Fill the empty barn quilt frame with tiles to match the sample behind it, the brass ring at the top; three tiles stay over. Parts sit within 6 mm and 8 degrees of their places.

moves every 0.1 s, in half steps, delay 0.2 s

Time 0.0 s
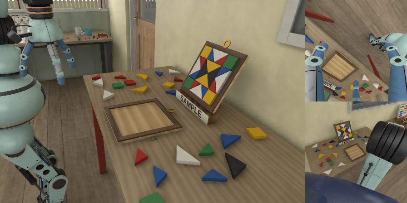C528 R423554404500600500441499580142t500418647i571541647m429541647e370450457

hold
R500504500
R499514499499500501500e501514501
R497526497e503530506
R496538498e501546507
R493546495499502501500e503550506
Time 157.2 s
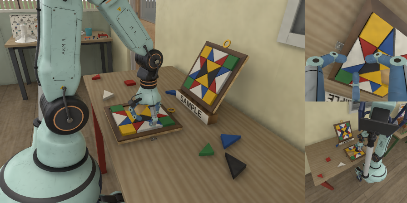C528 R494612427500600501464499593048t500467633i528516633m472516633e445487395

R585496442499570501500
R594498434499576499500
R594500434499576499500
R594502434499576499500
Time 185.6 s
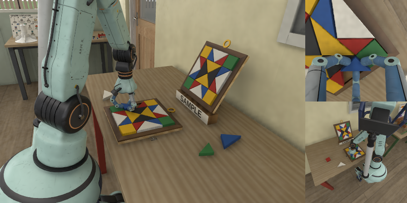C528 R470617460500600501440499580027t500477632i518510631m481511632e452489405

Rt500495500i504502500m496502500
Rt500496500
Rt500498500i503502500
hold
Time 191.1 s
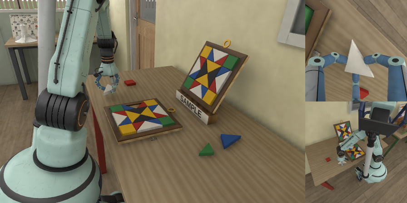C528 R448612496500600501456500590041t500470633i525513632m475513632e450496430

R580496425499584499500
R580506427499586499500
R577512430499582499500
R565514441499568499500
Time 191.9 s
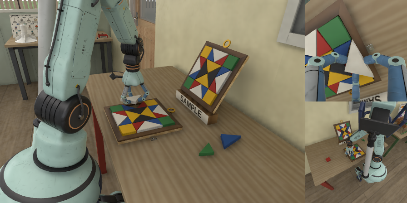C528 R477613468500600501561500579041t500470633i525513632m475513632e455491410

R499500501500500500500
R500500500
hold
hold
R501508501
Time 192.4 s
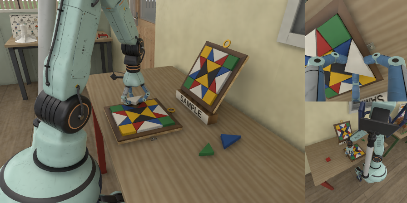C528 R478613468500600500562500579041t500470633i525513632m475513632e455491410

R501514501
R500518500
R500516500
R500510494
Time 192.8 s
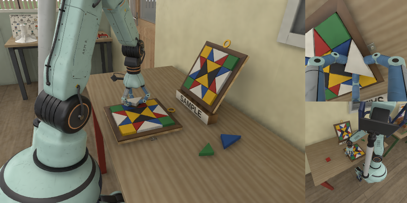C528 R478615468500600500562500579041t500470633i525513632m475513632e455491411

R500504492
hold
hold
hold
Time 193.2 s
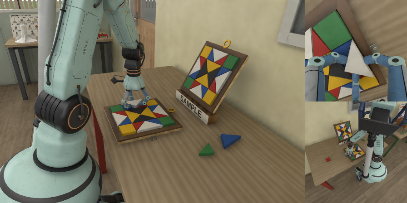C528 R478617467500600500562500579041t500470633i525513632m475513632e456492412

Rt500502499i496498498m504499498
Rt500501500i499500500m501500500
Rt500498500i502501500m498501500
Rt500496501i503502501m497502501
hold
Rm498501501
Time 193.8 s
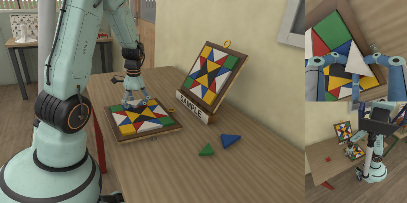C528 R478617467500600500562500579043t500469633i526514632m474514633e456492412

hold
hold
R500462500t500494507i510506513m489507514
R500424500t500477512i516510512m482511513
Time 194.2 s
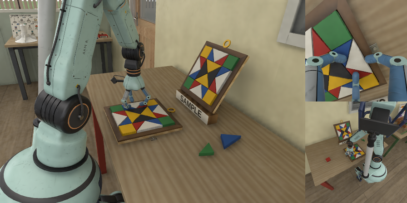C528 R478617467500600500562500579048t500467633i528515633m472515633e456492412

R498420489t500471511i527516510m473516509
R496432474t500468506i525515504m474516503
R495424450t500479501i522513501m480512500
R493416430t500487500
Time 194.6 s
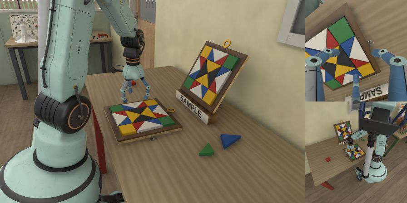C528 R478603465500600501562499579100t500441646i549528647m450529647e451489403

R491434427
R493464439t500498500
R497486464
hold
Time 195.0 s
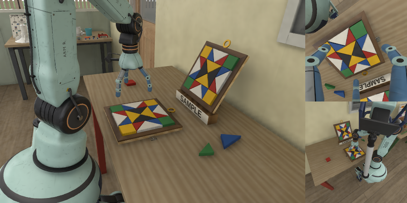C528 R476588451500600501562499579136t500423647i566538647m435538647e441486384

R500500500
hold
hold
hold
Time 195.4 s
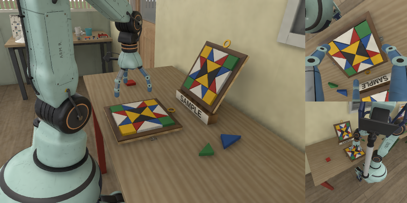C528 R476587449500600501562499579136t500423647i566538647m435538647e438486380

hold
hold
hold
hold
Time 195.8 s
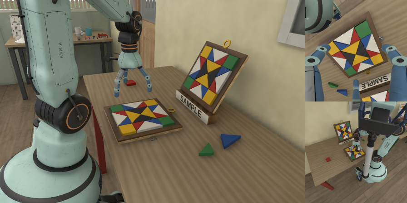C528 R476587448500600500562500579136t500423647i566538647m435538647e438486380

hold
hold
hold
hold
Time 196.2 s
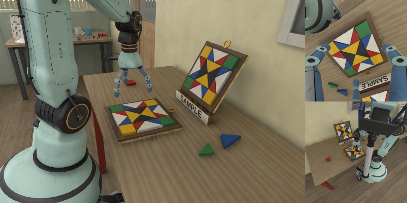C528 R476587448500600500562500579136t500423647i566538647m435538647e438486380

done
